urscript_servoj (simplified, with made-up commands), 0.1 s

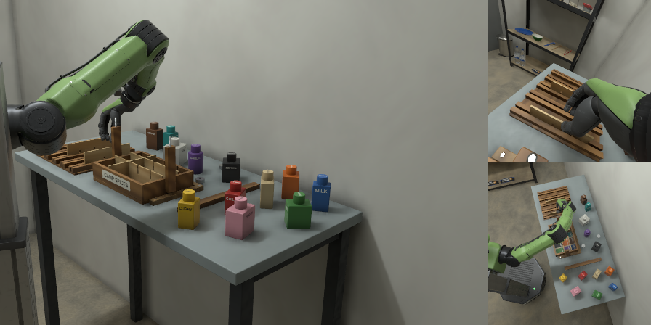R joints -34 131 90 36 121, 534 -348 92, -9 19 -98, 88 47 1, 20, tips 15 29 124, 23 64 126, 6 65 126, -10 40 66. Torso joints 569. Base. Camera -1117 -213 557, 89 -32 -32, -33 -94 4
servoj([-0.5956, 2.2924, 1.5669, 0.6248, 2.1062])
rq_move(201)
set_thumb([0.015, 0.029, 0.124])
set_index([0.023, 0.064, 0.126])
set_middle([0.006, 0.065, 0.126])
set_ring([-0.010, 0.040, 0.066])
set_torso([0.569])
set_base([0.000, 0.000, 0.0000])

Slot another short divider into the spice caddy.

servoj([-0.6002, 2.2919, 1.5745, 0.6092, 2.1049])
rq_move(200)
set_thumb([0.015, 0.030, 0.124])
set_middle([0.006, 0.065, 0.125])
set_base([0.000, 0.000, -0.0001])
